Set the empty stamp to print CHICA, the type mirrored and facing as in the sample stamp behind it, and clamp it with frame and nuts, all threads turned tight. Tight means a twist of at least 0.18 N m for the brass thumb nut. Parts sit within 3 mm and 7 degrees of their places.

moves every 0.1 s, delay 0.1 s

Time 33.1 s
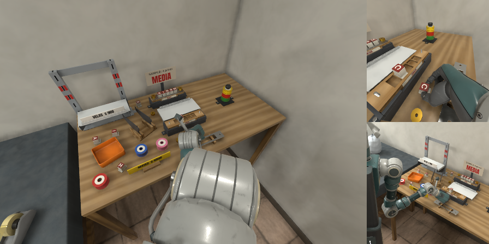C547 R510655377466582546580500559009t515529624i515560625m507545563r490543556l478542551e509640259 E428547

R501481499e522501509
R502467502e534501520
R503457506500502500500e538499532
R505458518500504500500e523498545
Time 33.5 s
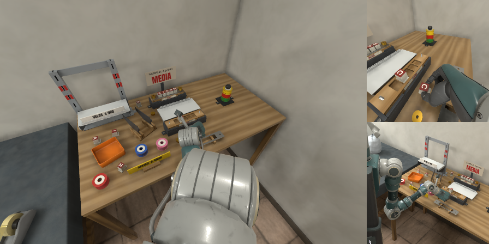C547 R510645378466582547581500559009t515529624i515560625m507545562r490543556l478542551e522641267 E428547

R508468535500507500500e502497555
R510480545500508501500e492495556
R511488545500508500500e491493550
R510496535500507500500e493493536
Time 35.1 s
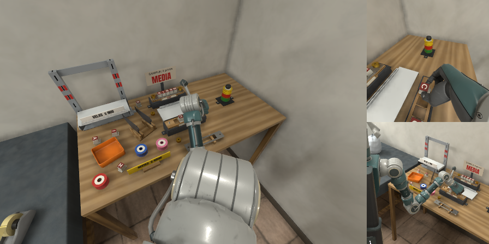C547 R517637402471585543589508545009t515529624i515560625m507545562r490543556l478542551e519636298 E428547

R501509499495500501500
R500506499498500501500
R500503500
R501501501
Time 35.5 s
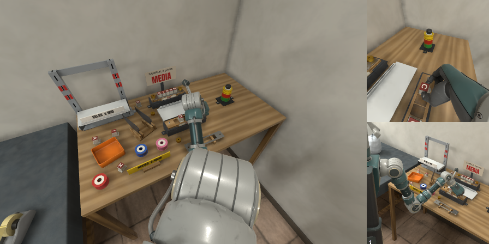C547 R517641402469587538589512545009t515529624i515561625m507545562r490543556l478542551e518636298 E428547

R501499502
R501499502
R501500501
R501501500501500499500
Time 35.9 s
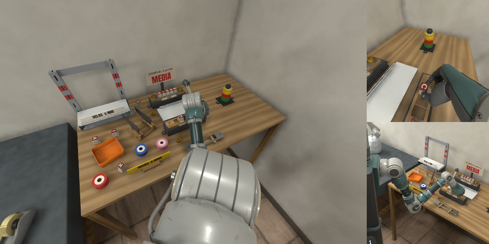C547 R518641403469587538589512545009t515529624i516560625m507545562r490543556l478542551e518636299 E428547

R500502499503500498500
R500503497505500497500
R499504496506500497500
R499505496506500497500i502488496
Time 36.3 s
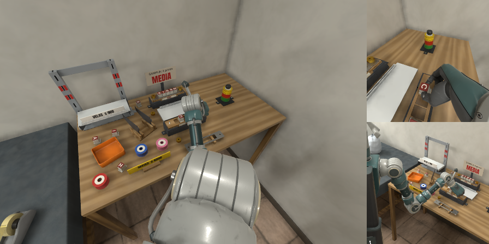C547 R518642402471586542589508545009t515529624i516560625m507545562r490543556l478542551e519637296 E428547

R499504496506500497500e504503487
R499503497505501498500e504502490
R499502498503500499500
R499502498501500499500
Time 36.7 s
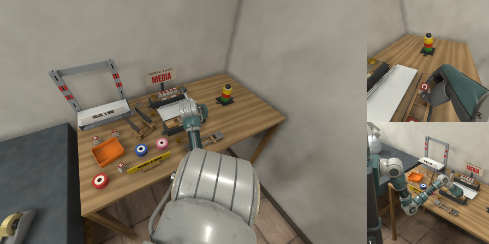C547 R517643402474583549589501545009t515529624i516561625m507545562r490543556l478542551e520638291 E428547

hold
R500501499500500500500
hold
Rt501512497i501490497
Rt500504499i500497499
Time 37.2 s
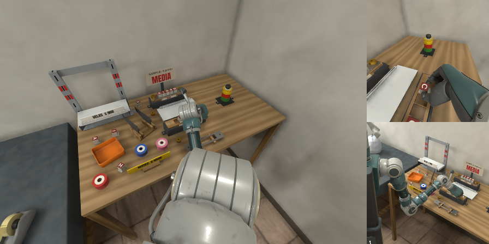C547 R517643402475583549589500545011t515528624i515562625m507545562r490543556l478542551e520638291 E428547

Rt500499500i500501500
Rt500499500i500501500
Rt500498500i500502500
Rt500498500i500502500
Rt500495500i500507500m500500502r500499501l500499501
Rt500496500m500497504r500499502l500500503
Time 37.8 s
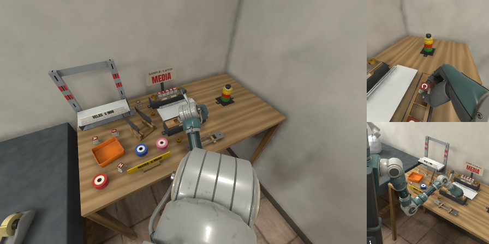C547 R517644401475584549589500545014t515526624i515564625m507545562r490543556l478542551e520638291 E428547

Rt500499500m499499506r500498506l500499503
Rm499500506r500499504l501498506
R500498499m500500506r500499507
R500488499m500500505r500499505l500500503
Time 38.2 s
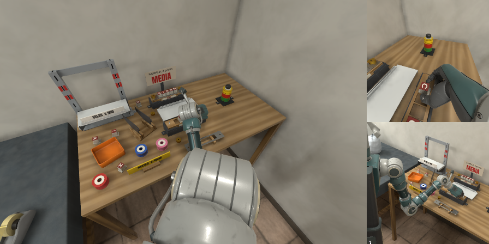C547 R517644401475584549589500545018t515524624i515570625m506544570r490541562l478539557e520638291 E428547

R500475499m500499503r500499503l500500502
R498463499m500500502r500500502
R494458497t500499500i500501500
R478466493498501499500l501500501e490494520
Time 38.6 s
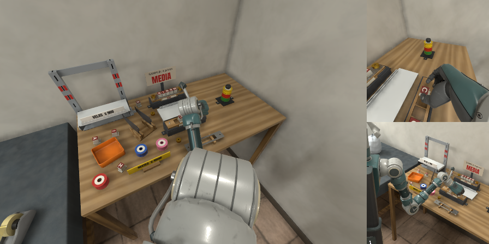C547 R517632401475583549589500545018t515524624i515570625m506543573r490540566l478539559e518636297 E428547

R461479488497502498500e482496515
R451490486t500499500e475497509
R448495485498501499500t500499500i500501500e473498505
R448497485497502499500t500499500e472496505
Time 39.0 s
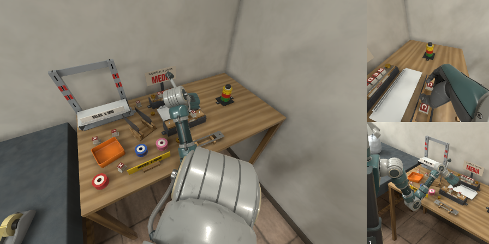C547 R497624396478586547590500543019t515523624i516571625m506543574r490540566l479539560e509635301 E428547

R449497485497502499500t500499500
R449499485497501499500t500499500e461495498
R449500485497501499500t500499500e455494493
R449501485497501499500t500499500i499501500e459493494
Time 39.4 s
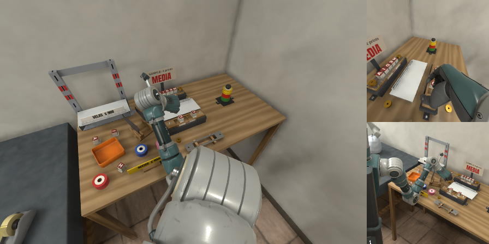C547 R478624390480588544591500541021t515522624i516572626m506543574r490540566l479539560e493633300 E428547

R449501485498501499500e466491496
R450502485498502499500e469490497
R450503485497502499500
R450505485497501499500
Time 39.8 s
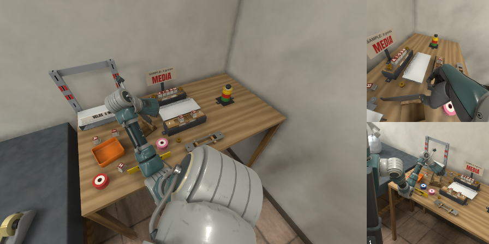C547 R454626384484590541593500538022t515521624i515573626m507543574r490540566l479539560e479629298 E428547

R450506485497501499500
R450507484497501500500
R451509485498501500500
R454516486498501499500
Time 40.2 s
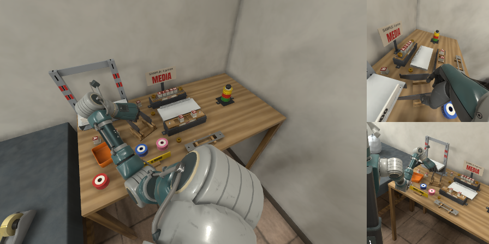C547 R435629378485592537593500536022t515521624i515573626m507543574r490540566l479539560e466622295 E428547

R458523487498501499500
R466529489499501500500
R475531491
R485526494
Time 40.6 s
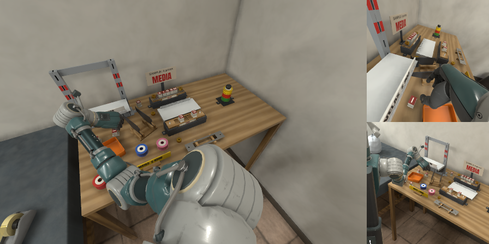C547 R417642373488593536594499534022t515521624i515573626m507543574r490540566l479539560e459618293 E428547

R492518496
R497509498
hold
hold
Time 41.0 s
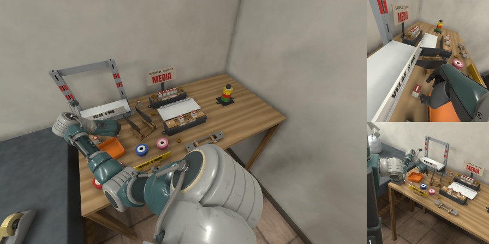C547 R415647373487592536594500535022t515521624i515573626m507543574r490540566l479539560e458617292 E428547

hold
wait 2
R501498498
hold
hold
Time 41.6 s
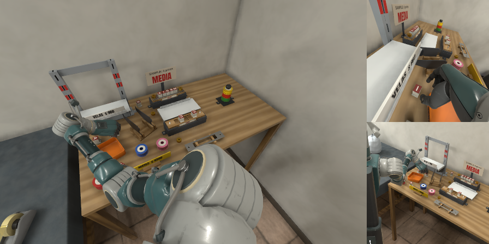C547 R415647373487592536594500535022t515521624i515573626m507543574r490540566l479539560e458618292 E428547

hold
R499505504500501500500
R496511508
R495514510500502500500
R497514509
